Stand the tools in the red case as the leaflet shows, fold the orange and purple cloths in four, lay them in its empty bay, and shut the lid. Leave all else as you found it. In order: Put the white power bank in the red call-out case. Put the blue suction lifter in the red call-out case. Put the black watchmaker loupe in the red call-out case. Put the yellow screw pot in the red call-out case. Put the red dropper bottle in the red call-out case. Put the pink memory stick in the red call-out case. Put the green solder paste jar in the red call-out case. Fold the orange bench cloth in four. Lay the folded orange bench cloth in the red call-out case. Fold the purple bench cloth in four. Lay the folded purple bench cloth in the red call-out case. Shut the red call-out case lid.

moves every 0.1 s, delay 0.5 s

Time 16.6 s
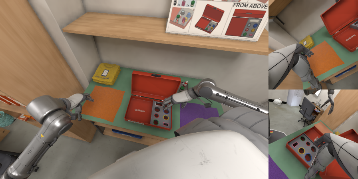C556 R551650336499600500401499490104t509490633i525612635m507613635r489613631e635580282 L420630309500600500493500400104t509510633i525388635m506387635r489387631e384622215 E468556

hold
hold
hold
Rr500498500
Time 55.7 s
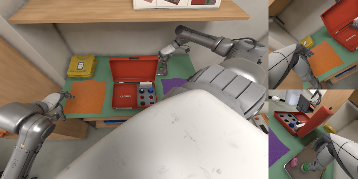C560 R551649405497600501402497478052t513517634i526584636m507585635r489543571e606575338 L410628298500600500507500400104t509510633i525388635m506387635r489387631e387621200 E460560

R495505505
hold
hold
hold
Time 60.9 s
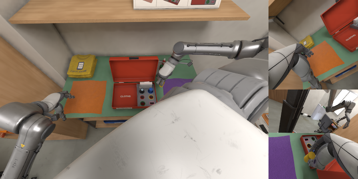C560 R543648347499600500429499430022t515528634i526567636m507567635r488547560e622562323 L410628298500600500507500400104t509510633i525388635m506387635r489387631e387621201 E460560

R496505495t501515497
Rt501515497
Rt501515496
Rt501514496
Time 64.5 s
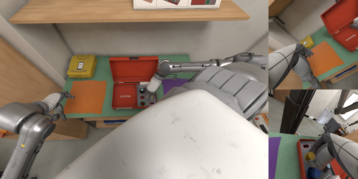C560 R528663333498600500438499422026t514526634i527568636m507567636r488547560e616580323 L410628298500600500507500400104t509510633i525388635m506387635r489387631e387621201 E460560

R525480526499505501500t499494500i499510500m500510500r501497507
R532484533499506501500t500498500r500498507
R536489536499507501500t500501500
R536492537499508500500t500502500r500500503
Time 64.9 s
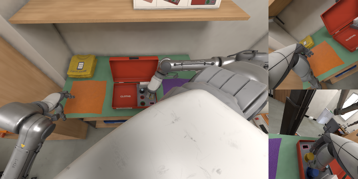C560 R530658335497600500437499423032t514523634i526572636m507571636r488547561e618574324 L410628298500600500507500400104t509510633i525388635m506387635r489387631e387621201 E460560

R533494539499509500500
R530495542500510500500
R526496545500511500500r500500501
R521497547500513499500
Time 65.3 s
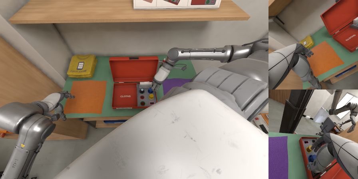C560 R543651349495600499430496428047t513518634i525582636m507581636r489543569e622563323 L410628298500600500507500400104t509510633i525388635m506387635r489387631e387621201 E460560

R514498548500515498500
R509499549500517498500
R505500551501518498500e483511520
R503500551501518497500
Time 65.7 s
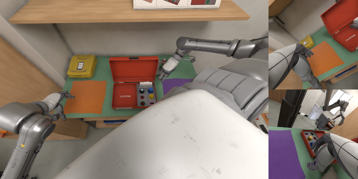C560 R556649368494600498420494440046t513520634i525582636m507581636r489543571e622563323 L410628298500600500507500400104t509510633i525388635m506387635r489387631e387621201 E460560

R503500551501517497500
R503500551501517498500
R503502548501516498500
R503504542501514497500
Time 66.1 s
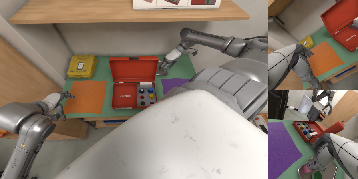C560 R561649390495600498408495461046t513520634i525582636m507581636r489543571e616568329 L410628298500600500507500400104t509510633i525388635m506387635r489387631e387621200 E460560

R502507530501511497500
R501510519501507498500
R500507508
hold
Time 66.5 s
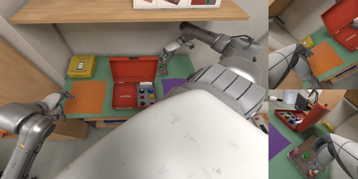C560 R563650412497600499401497485046t513520634i525582636m507581636r489543571e605574339 L410628298500600500507500400104t509510633i525388635m506387635r489387631e387621200 E460560

hold
hold
hold
hold
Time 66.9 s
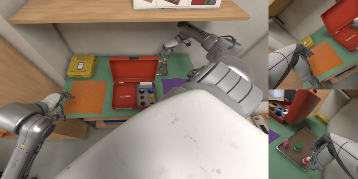C560 R564653422499600499400499496046t513520634i525582636m507581636r489543571e598578344 L410628298500600500507500400104t509510633i525388635m506387635r489387631e387621200 E460560

R500506499t501504500i500496500m500496500
R500514499501501500500t501505500i500494500m500494500
R499517498t501505500i500494500
R500516498t501504500i500494500m500494500
R499515498t501504500i500494500m500494500
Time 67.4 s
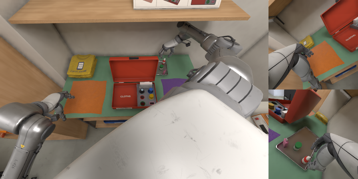C560 R564653422500600499400500496046t513520634i525582636m507581636r489543571e598578344 L410628298500600500507500400104t509510633i525388635m506387635r489387631e387621200 E460560

R499513499t501504500i500494500m500494500
R500507499t501504500i500494500m500494500
Rt501504500i500494500m500494500
Rt501504500i500494500m500494500
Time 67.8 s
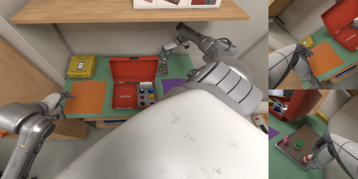C560 R564659422500600500400500497035t514524634i525576636m507576636r489543571e595582344 L410628298500600500507500400104t509510633i525388635m506387635r489387631e387621200 E460560

R500498498t501504500i500494499m500494499
Rt500499500i500499499m500494499
Rt500506499i499497499m500498499r500500499
Rt501512497i499495499m500497498r500500497
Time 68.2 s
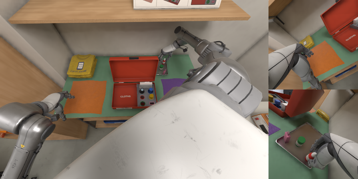C560 R564665422500600500400500497023t515529634i525568636m507568636r489543571e593584345 L410628298500600500507500400104t509510633i525388635m506387635r489387631e387621200 E460560

Rt501513497
Rt501511497i499495498m499496498r500500497
Rt501511497i499493498m499494498r500500497
Rt501511497r500500497
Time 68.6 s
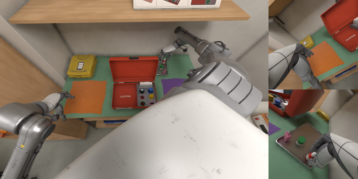C560 R564664422500600500400500497019t515529635i526564635m507563636r489543571e593584345 L410628298500600500507500400104t509510633i525388635m506387635r489387631e387621200 E460560

R499498498t501511497i499492498r500500497
Rt501512497r500501497
R500498498t501512497r500501497
Rt501513497r500501497
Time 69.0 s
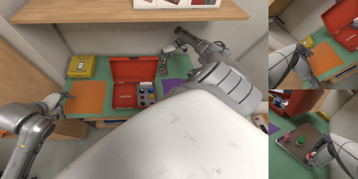C560 R564664422500600500400500497016t515531634i526565636m507564635r489544568e593584345 L410628298500600500507500400104t509510633i525388635m506387635r489387631e387621200 E460560

Rt501513497
R500494498t501513497r500501498
R500486498t501514496i498492497
R500474495t501514496r500502499e514484497
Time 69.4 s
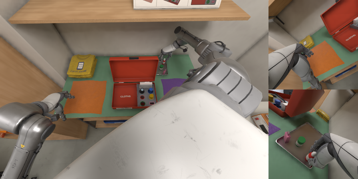C560 R564664422500600500400500497016t515531634i526564636m506563635r489544564e593584345 L410628298500600500507500400104t509510633i525388635m506387635r489387631e387621200 E460560

R499462491501499500500t501514496e522476493
R499462481502497501500t501515496i498491497m500494497e529475485
R499473466503495503500t501515496e534476477
R498486454502492504500t501515496e533481471
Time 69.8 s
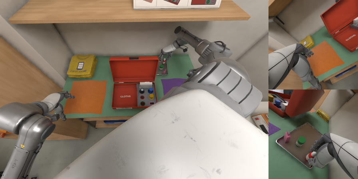C560 R564663422500600500400500497016t515532634i526564636m506563635r489545561e595583344 L410628298500600500507500400104t509510633i525388635m506387635r489387631e387621200 E460560

R497495449501489504500t501515496
R496500447501487503500t501515496
R495500447500484502500t501515496
R494497448499483501500t501515496
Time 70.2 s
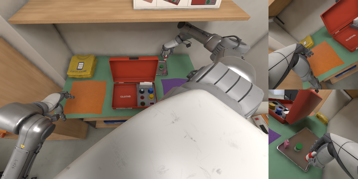C560 R564649417499600503400499494015t515532634i526564636m507563635r489547560e608571337 L410628298500600500507500400104t509510633i525388635m506387635r489387631e387621200 E460560

R494495448498483501500t501515496e512487486
R492495448498482500500t501515496e509486490
R487496449498482500500t501515496e506487494
R481497452498484500500t501515496
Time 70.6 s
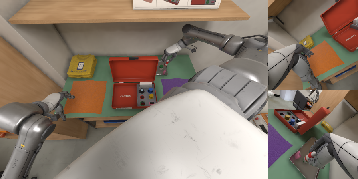C560 R562648395495600505403496477015t515532634i526564636m507562635r489547560e619566326 L410628298500600500507500400104t509510633i525388635m506387635r489387631e387621200 E460560

R475499454499485499500t501515496
R468501458499487499500t501515496m500495498
R463502462499489499500t501515496
R460503466500491499500t501515496
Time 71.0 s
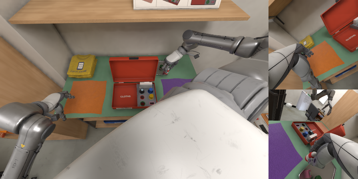C560 R558646373494600502412496453015t515532634i526564636m507562635r489547560e623559321 L410628298500600500507500400104t509510633i525388635m506387635r489387631e387621200 E460560

R458504469500492499500t501515496
R456505472500493499500t500515496
R455507473500494499500t500515496
R458510475500494500500t500515496
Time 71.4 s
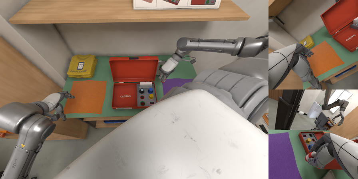C560 R546647355496600500424496435015t515532634i526564636m507563635r489547560e622559323 L410628298500600500507500400104t509510633i525388635m506387635r489387631e387621201 E460560

R461512477501495500500t500515496
R470514482501496500500t500515496
R481515488t500515496
R491512493500499500500t500515496
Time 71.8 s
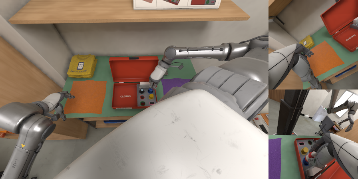C560 R528649342499600500432499427015t515532634i526564636m507563635r489547560e616570329 L410628298500600500507500400104t509510633i525388635m506387635r489387631e387621201 E460560

Rt500515496
R500500498t500515496
Rt500515496i498490497
Rt500515496
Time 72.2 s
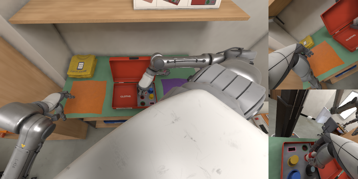C560 R513655334500600500437500422015t515532634i526564636m507563635r489547560e607585332 L411628298500600500507500400104t509510633i525388635m506387635r489387631e387621201 E460560

Rt500515496
Rt500515496
R500500499t500515496
Rt500515496
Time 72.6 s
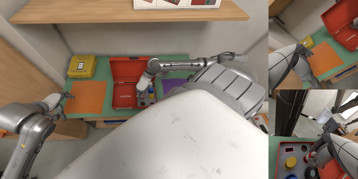C560 R512658332500600500438500422015t515532634i526564636m507563635r489547560e606586332 L411628298500600500507500400104t509510633i525388635m506387635r489387631e387621200 E460560

Rt500515496
R500499499t500515496
Rt500515496
Rt500515496
R500501500499500500500t500515496
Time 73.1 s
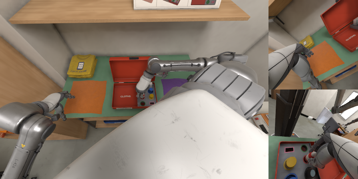C560 R512658333500600500438500422015t515532634i526564636m507563635r489547560e606586332 L410628298500600500507500400104t509510633i525388635m506387635r489387631e387621200 E460560

R500504501498500500500t500515496
R500505500498500500500t500515496
R500505499t500515496
R500505498t500515496
R500504498t500515496
R500504499t500515495
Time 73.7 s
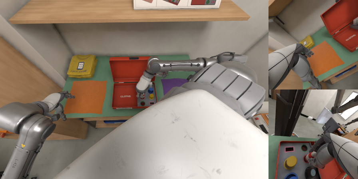C560 R512659333500600498438499422015t515532634i526564636m507563635r489547560e606587332 L410628298500600500507500400104t509510633i525388635m506387635r489387631e387621201 E460560

R500505499t500515495
R500505499t500515495
R500505499t500515496
R500504499t500515496
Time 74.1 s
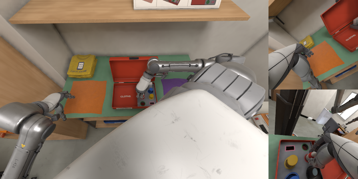C560 R512661333500600498438498422015t515532634i526564636m507563635r489547560e605588331 L411628298500600500507500400104t509510633i525388635m506387635r489387631e387621201 E460560

Rt500515496
Rt500515496
Rt500515496
Rt500515496
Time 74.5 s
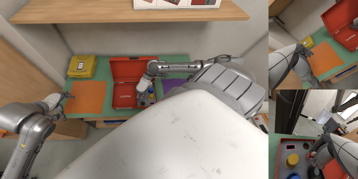C560 R512664333500600498438498422015t515532634i526564636m507563635r489547560e605590331 L410628298500600500507500400104t509510633i525388635m506387635r489387631e387621201 E460560

Rt500511498i499493498m500497499
Rt500503499i500498499m500499499
Rt500499500i500501500m500501500
R500498498
R500496498i499501500m500501500
R501492499t500499500i500501500m500501500
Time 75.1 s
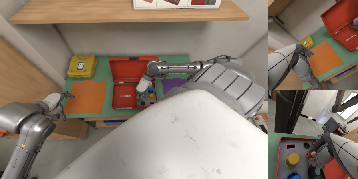C560 R512665333500600498438498422016t515532634i526564636m507563636r489547560e604590331 L410628298500600500507500400104t509510633i525388635m506387635r489387631e387621201 E460560

R502486500500501500500t500497500i500503500m500504500
R507480503500504500500t499493499i500509499m500510499r500498503
R514476506501508501500t499493500i499510499m500511500r500499505
R524478511501512501500t499496500r500499506
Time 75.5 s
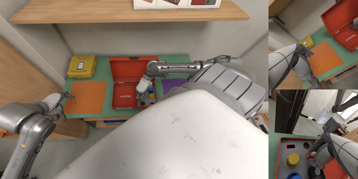C560 R512664333499600498438498422019t515530634i526566636m507564636r489547560e605590331 L410628298500600500507500400104t509510633i525388635m506387635r489387631e387621200 E460560

R531482515502516501500t500499500i500503500r500499506
R534488517502518502500t500502500r500499505
R535492517502518502500r500498504
R534494518503518501500t500502500
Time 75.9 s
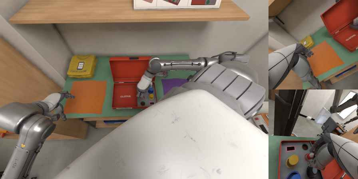C560 R515656335499600498433498426033t514524634i526574635m507573635r489545563e610582330 L411629298500600500507500400104t509510633i525388635m506387635r489387631e387621200 E460560

R533495519503518500500
R531496520503518500500e515485477
R531496521503518500500
R530496522503518500500
